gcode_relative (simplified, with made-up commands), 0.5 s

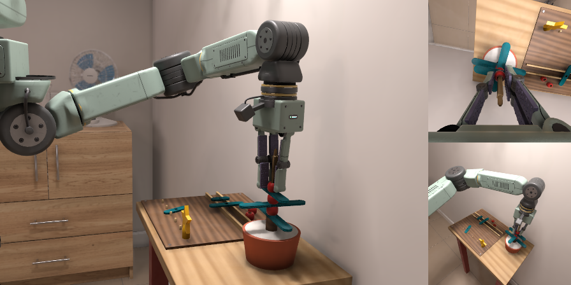R 688 -261 150, 0 0 -100, -26 97 0, 21. Base. Camera 392 -959 353, 25 95 -18, 97 -25 3

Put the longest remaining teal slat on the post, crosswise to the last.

G91 G1 X0.0 Y-0.1 Z3.9 A0.0 B0.0 C0.0 S33.8
